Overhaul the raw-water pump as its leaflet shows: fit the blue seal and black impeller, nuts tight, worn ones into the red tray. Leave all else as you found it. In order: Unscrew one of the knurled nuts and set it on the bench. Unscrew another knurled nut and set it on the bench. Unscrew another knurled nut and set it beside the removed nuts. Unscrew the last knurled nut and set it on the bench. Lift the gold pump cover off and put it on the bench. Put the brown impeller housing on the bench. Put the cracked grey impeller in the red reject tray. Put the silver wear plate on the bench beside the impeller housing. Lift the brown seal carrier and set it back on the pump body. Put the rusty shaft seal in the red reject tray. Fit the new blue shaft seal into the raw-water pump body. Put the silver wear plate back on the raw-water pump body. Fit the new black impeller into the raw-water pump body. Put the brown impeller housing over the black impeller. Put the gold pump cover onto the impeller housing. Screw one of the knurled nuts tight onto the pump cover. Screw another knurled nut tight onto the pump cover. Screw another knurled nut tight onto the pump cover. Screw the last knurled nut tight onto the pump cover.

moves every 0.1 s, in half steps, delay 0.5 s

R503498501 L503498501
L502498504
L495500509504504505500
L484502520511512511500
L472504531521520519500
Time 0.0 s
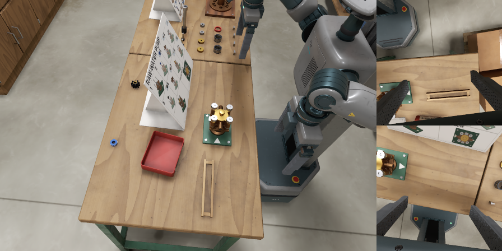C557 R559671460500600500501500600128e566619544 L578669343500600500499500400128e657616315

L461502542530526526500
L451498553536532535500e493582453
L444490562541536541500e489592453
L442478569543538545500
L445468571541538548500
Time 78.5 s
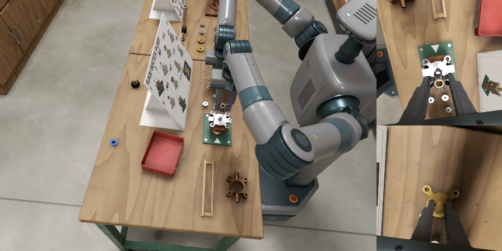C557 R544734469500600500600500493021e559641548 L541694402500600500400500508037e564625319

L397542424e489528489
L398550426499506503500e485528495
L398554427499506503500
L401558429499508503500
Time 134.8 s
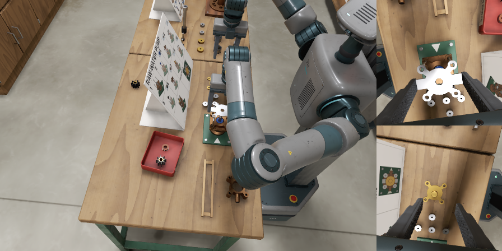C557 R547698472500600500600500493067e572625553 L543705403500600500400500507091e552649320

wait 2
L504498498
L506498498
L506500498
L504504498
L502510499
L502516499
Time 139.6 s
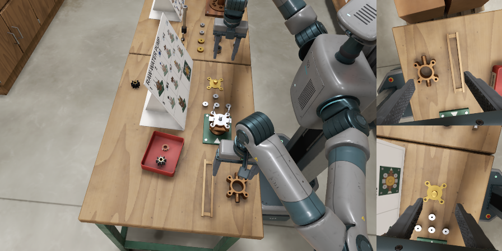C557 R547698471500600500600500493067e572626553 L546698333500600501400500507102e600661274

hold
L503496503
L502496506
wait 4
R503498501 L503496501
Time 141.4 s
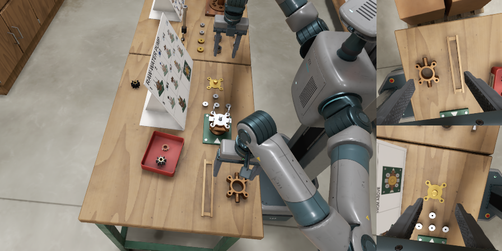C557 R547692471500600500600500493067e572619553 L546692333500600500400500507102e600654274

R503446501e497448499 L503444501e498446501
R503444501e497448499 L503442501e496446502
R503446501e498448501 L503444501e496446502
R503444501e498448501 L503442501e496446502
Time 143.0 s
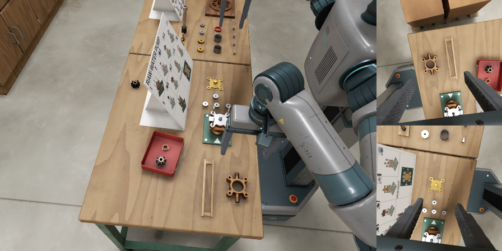C557 R547655471500600500600500493067e572583553 L546655333500600500400500507102e599618275

R502448504e498452501 L503446501e496450502
R503448501e497452499 L503448501e496450502
R503448501e497452499 L503448503e496450502
R503452501e496454500 L503452503e498452501
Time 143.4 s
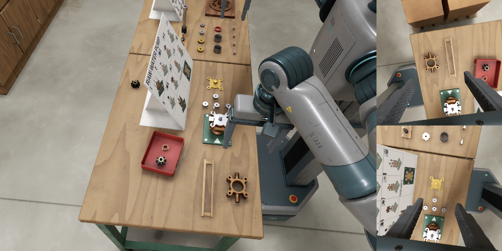C557 R547647471500600500600500493067e572574553 L546646333500600500400500507102e599609275

R503460501e494456500 L502460504e500454500
R503472503e494466500 L501470502e500464500
R503484503e496480500
hold
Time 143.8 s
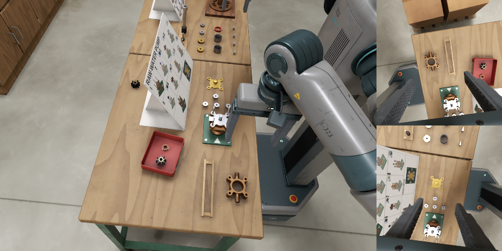C557 R547637471500600500600500493067e572566553 L546637333500600500400500507102e599601275

hold
hold
B502501503
B510503514
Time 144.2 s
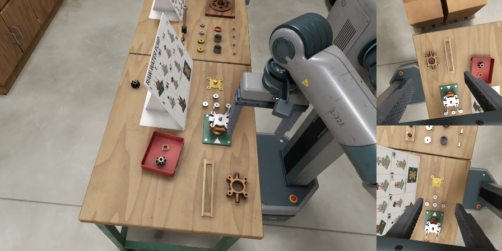C557 R547632471500600500600500493067e572559553 L546632333500600500400500507102e600594274

B521507530
B533511546
B541515557
B544516562
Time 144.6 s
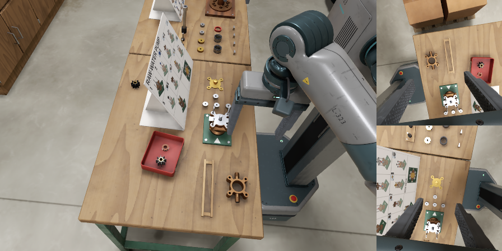C557 R547632471500600500600500493067e571559552 L546632332500600500400500507102e600594274

L502500495 B543516561
R512494502500500500500 B538514554
L516490506499500503500 B529510542
B517506526
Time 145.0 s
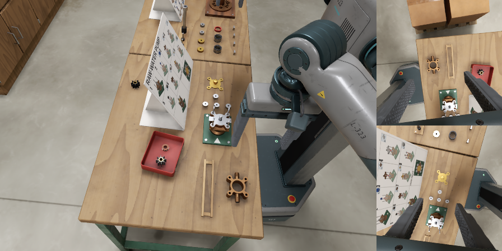C557 R530632453500600500600500506067e544559536 L547631315500600500400500494102e607594263

R507496512
hold
hold
hold
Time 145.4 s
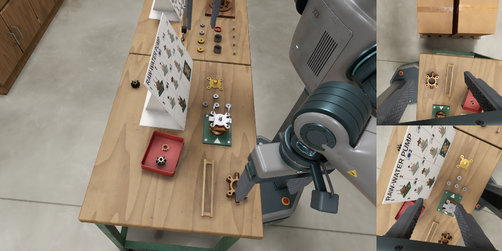C557 R512632423500600501598499522067e512559510 L550632290500600501402500478102e619594251

hold
hold
hold
hold
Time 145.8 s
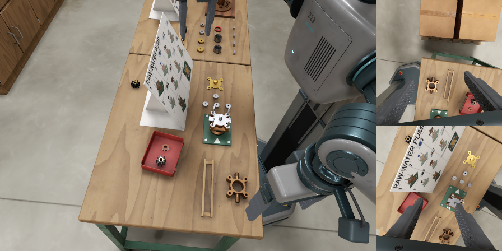C557 R512631422500600500597500524067e510559507 L552631289499600500403499477102e621594250

hold
hold
hold
hold
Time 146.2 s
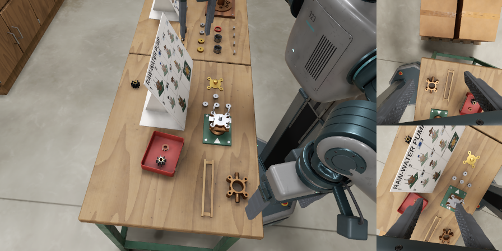C557 R510632421500600500597499524067e509559506 L551632288500600500403500477102e621594249

hold
R476512506500518500500
R448526511500536500484
R416544516500548500500
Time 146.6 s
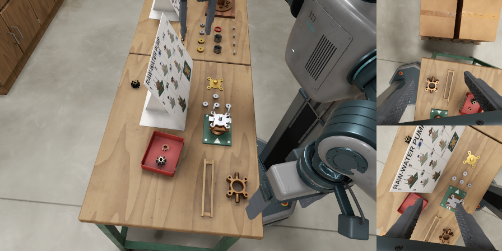C557 R511632422500600500597500524067e509559507 L552631289500600500403500477102e621594249

R391556519500552500500e482536503
R378562520501554502500
R372564521499554503500
R372564521499554503500
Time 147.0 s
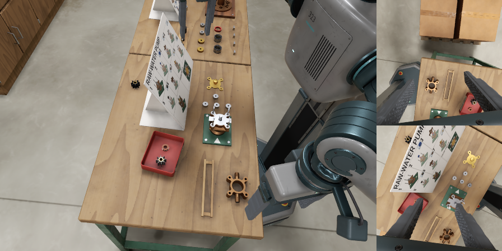C557 R509633422500600500598500519067e509560507 L552632289500600500403500477102e621594250

R372566521499554503500
R372566521501556502500e471540473
R375570522502556504500e471538467
R383578527502554504500
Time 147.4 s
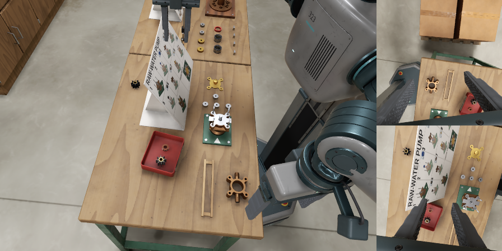C557 R488643424501600500599499485051e506567507 L551632289500600500403500477102e621594250

R397590534500554504500
R421604546499554503500
R448616556499554503500
R470624564501554502500
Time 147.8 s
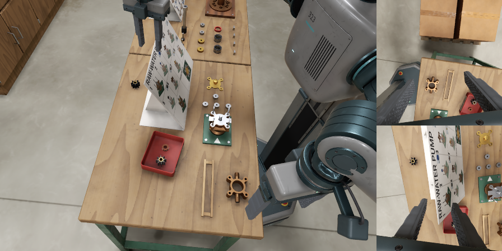C557 R467654427502600500589499455051e501574504 L551631289500600500403500477102e621594250

R487628568501554502500e496556526
R495630567501554502500
R497630566501554502500
R497630566501554502500e500582532
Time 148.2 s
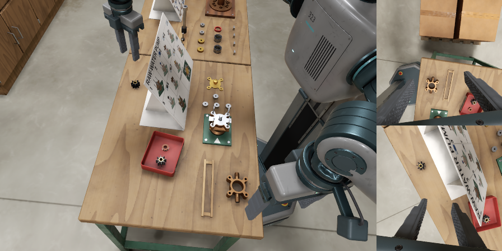C557 R453669432501600500574499432051e497583503 L551632289500600500403500477102e621594249

R497630566499554503500e500592530
R497630566499554503500e503584527
R498628564501554502500
R498614553501554502500
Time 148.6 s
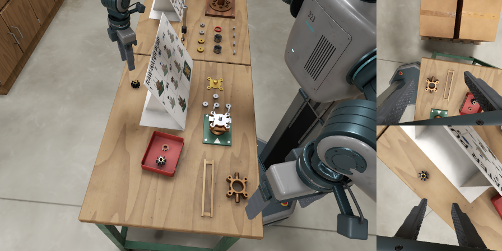C557 R450693444501600500545500411051e497593507 L552631289500600500403500477102e621594250

R499596539501552502500
R501560523499536503500
R503530512499520503500
hold
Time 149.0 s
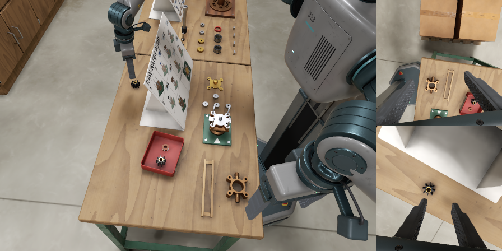C557 R449715455501600500515500401051e497607512 L551631289500600500403500477102e621594249

R503500501500502500500
hold
hold
hold
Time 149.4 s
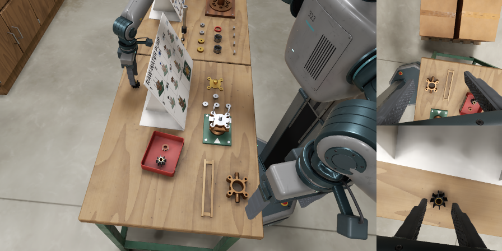C557 R448727460500600500493500400051e497614513 L551631289500600500403500477102e621594249

hold
hold
hold
hold
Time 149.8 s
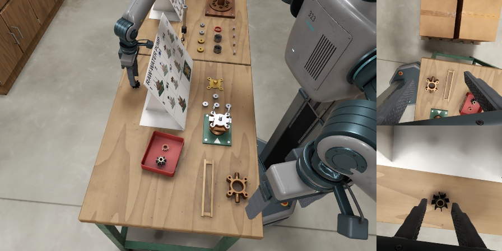C557 R449728460500600500491500400051e497614513 L551631289500600500403500477102e621594249

R504510498
R506522498
R507532497
R506534500
R504528500
R503520501
hold
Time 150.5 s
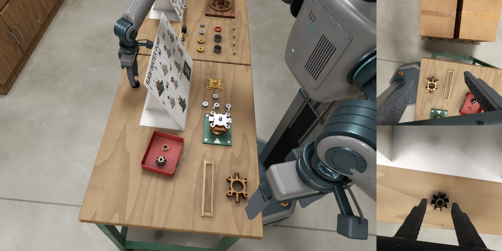C557 R449729459500600500491500400051e497615512 L552631289500600500403500477102e621594249

R501504502
hold
R503500501500500500460
R503498501500500500460
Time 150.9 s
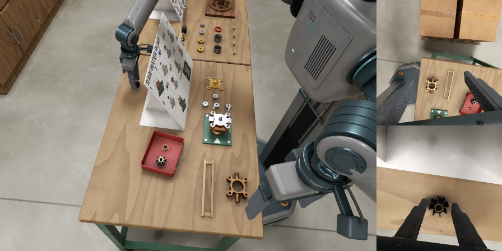C557 R449734459500600500491500400051e496618511 L551631289500600500403500477102e621594249

R503498501500500500460
R503498501500500500490
R503498501500500500490
R503498501500500500490
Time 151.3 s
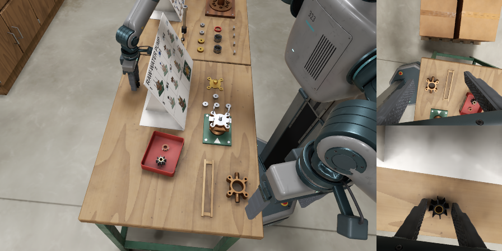C557 R449735459500600500491500400051e496618511 L551631289500600500403500477102e621594249

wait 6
R501470502e504496509
R501440502e509486522
R501402502
R503378501
R503364501500500500500
R502358499
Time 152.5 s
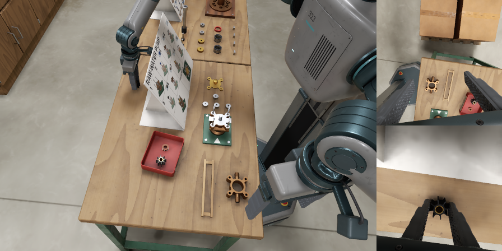C557 R449735459500600500491500400038e497618511 L551631289500600500403500477102e621594249

R503358501e514430518
R503356501e515430515
R503356501e515430511
R503356501
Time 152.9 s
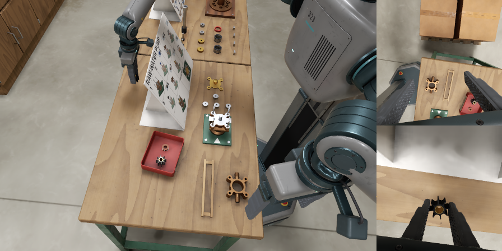C557 R449720459500600500491500400038e499610517 L551631289500600500403500477102e621594249

R503358501
R504358500
R508362494
R520368485
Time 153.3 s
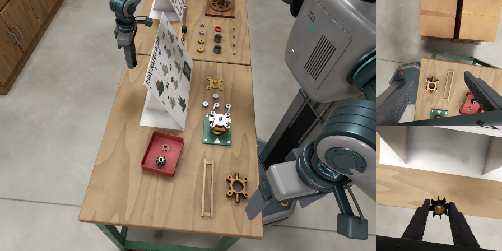C557 R449693459499600500491500400038e502599521 L551631289500600500403500477102e621594249

R543386463e506444482
R564408441e504446479
R584430420e498452470
R593448411e496456465
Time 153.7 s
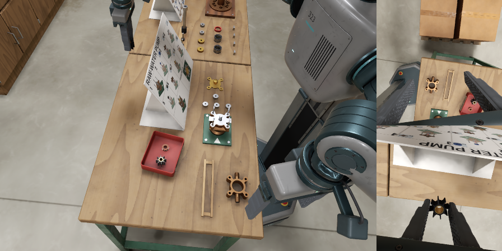C557 R449672459500600500491500400038e505589523 L551631289500600500403500477102e621594250

R598458407
R600462407
R602464406
R602462406
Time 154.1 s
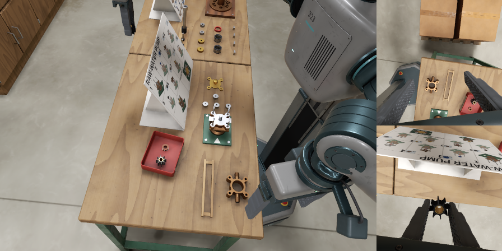C557 R456654452499600500491500400038e507580521 L551631289500600500403500477102e621594249

R602464406e489454433
R602464406e493450425
R601462404
R602464406
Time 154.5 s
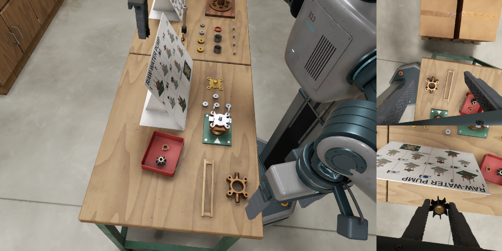C557 R472647437499600501491500400038e506573514 L551631289500600500403500477102e621594250

R600462407
R600464407
R600464407
R597464410e513450401
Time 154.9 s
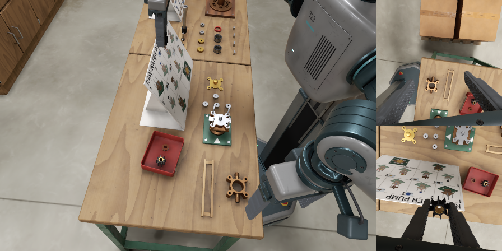C557 R489641421499600500491500400038e505564502 L551631289500600500403500477102e621594250

R588468420
R573474435
R547482461
hold
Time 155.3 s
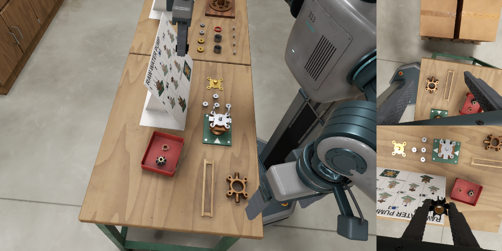C557 R505635405500600501491500400038e505556487 L551631289500600500403500477102e621594250

R507496497
hold
hold
hold
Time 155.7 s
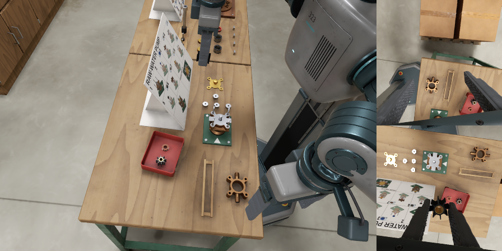C557 R520630391500600501491501400038e508549474 L552632289500600500403500477102e620594250

B497499496
B487496483
R503498507 B474492465
B463489450
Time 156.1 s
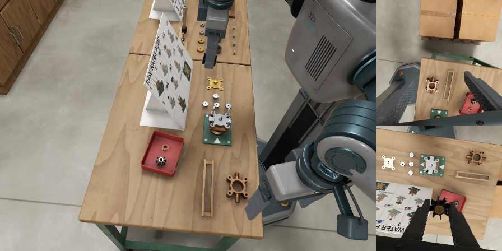C557 R521630390500600500491500400038e508549473 L551631289500600500403500477102e620594250

B455487440
B452487437
B455488440
B463489449
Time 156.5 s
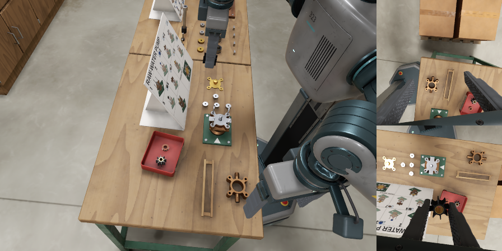C557 R522630394501600501488501401038e517549483 L549632292500600501402500480102e617594253

B474492463
B487497481
hold
hold
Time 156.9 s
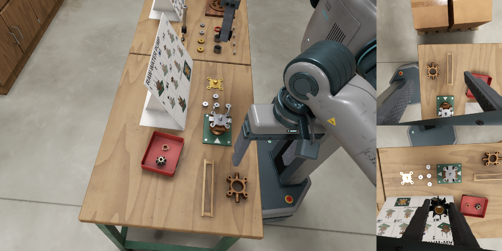C557 R542629431500600499468499405038e548549513 L548630325499600500400499500102e605594269

hold
hold
hold
hold
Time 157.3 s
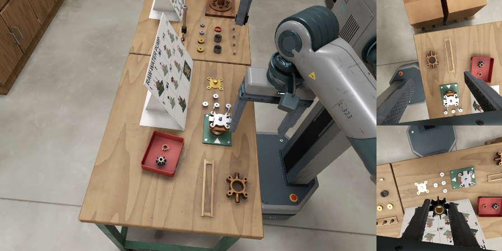C557 R548630440500600500462500408038e561549522 L547631334500600500400500507102e600594276

hold
hold
hold
hold
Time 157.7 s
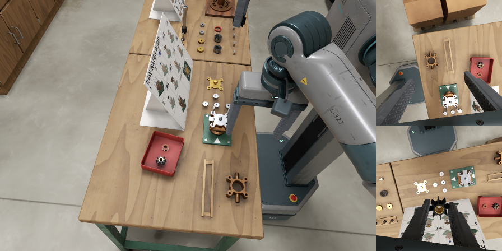C557 R548630439500600500462500408038e561549522 L546631333500600500400500507102e600594275

hold
hold
hold
R503502501 L501502502
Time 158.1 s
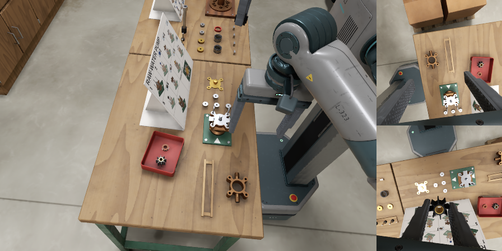C557 R548630439500600500462500408038e561549522 L546631333500600500400500507102e600594275

R501510502e497514497 L501508502e496510502
R501520502e497524497 L503518501e496522502
R503530503e497536499 L503530503e496534502
R503540503e497546499 L503540503e496544502
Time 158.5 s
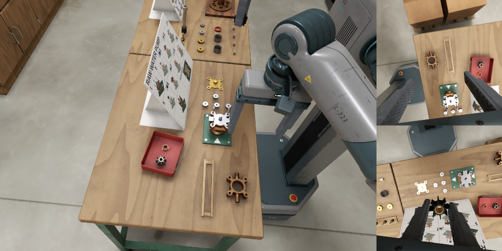C557 R548630439500600500462500408038e561549522 L546631333500600500400500507102e600594275

R503550503e497554499 L503550503e498552501
R503560503e495560498 L503560503e498558501
R503564503e493562499 L503564503e500560500
R503560501e495560498 L503560503e498556501
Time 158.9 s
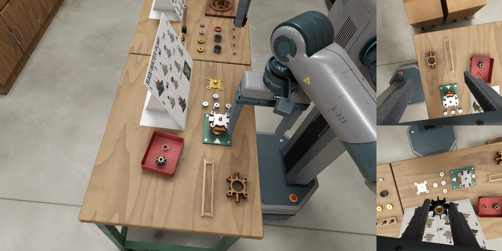C557 R547632439500600500462500408038e560552522 L546634333500600500400500507102e600597275

R501556502e497558497 L503554501e498556501
R502552504e497558499 L502550504e496554502
R503552503e497558499 L502550504e496556502
R503554503e497558499 L502552504e496556502
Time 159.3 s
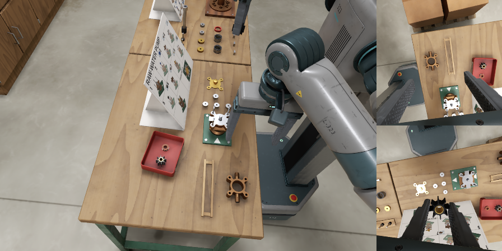C557 R548641439500600500462500408038e560561522 L546643333500600500400500507102e600606275

R503556503e497558497 L503554501e498556501
R503554503e497558497 L503552501e498556501
R503550501e497556499 L503550501e496554502
R503552501e497556499 L503552503e496554502
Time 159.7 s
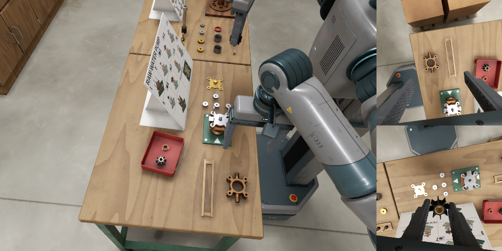C557 R547651439500600500462500408038e560570522 L546652333500600500400500507102e601615275

R502550504e497556499 L503550503e496554502
R502550504e497556499 L503550503e496552502
R502550504e497556499 L503550503e496552502
R503550501e497554499 L502548504e496552502
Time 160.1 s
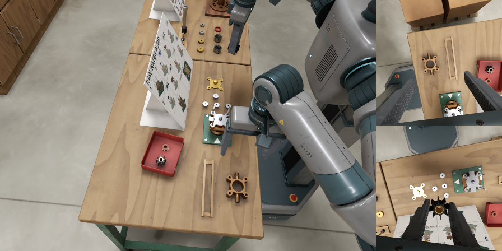C557 R548660439500600500462500408038e560579522 L546662333500600500400500507102e601624275

R503552501e497554497 L501550502e496552502
R503548501e498552496 L501548502e496550502
R503552503e497554499 L503550501e498552501
R503550503e497554499 L503548503e498552501
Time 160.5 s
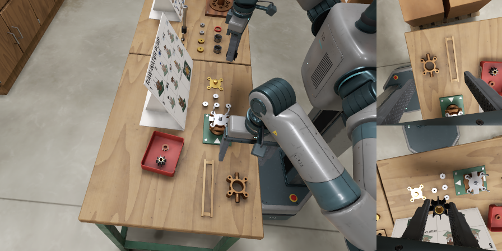C557 R548670439500600500462500408038e560588522 L546672333500600500400500507102e601633275

R503548503e497554499 L503548503e498552501
R501546502e497554499 L503546503e496552502
R501548502e497554499 L503548501e496552502
R501550502e497554499 L503548501e496552502
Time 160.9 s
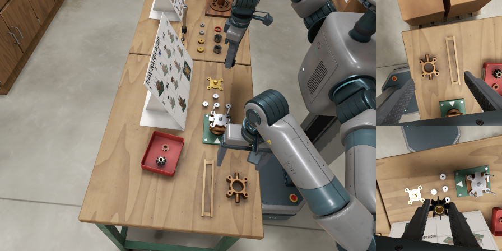C557 R548677439500600500462500408038e560596522 L546679333500600500400500507102e600642275

R503548501e499554498 L501548502e496550502
R503542503e502552499 L501542502e496550502
R503532503e502544499 L502532504e495542504
R503522503e502532499 L503522503e496530502
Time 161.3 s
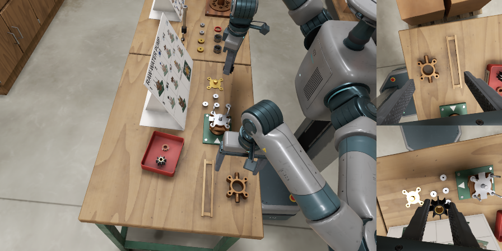C557 R548687439500600500462500408038e560605522 L546689333500600500400500507102e600650275

hold
R503504501
hold
hold
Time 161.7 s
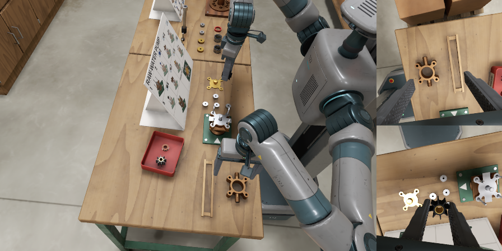C557 R548694439500600500462500408038e560613522 L546696333500600500400500507102e600659275

R501498497500498500500 L503502503500500500467
R499484481500492500500 L511520506
R497468456500486500500 L523542508
R492456423500480500500 L536572513
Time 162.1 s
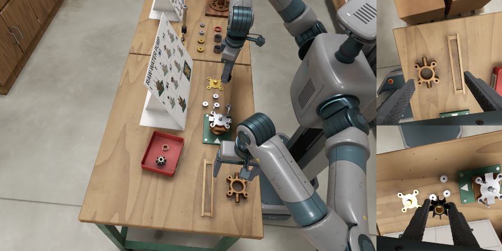C557 R548696439500600500462500408038e561615522 L546698333500600500400500507102e600660275

R487452397500478500500 L546592516
R487462380500476500500 L551606518
R486480374498476501500 L551608518500498500500
R488516382499476503500 L542598517
R487550397499476503500 L532580515
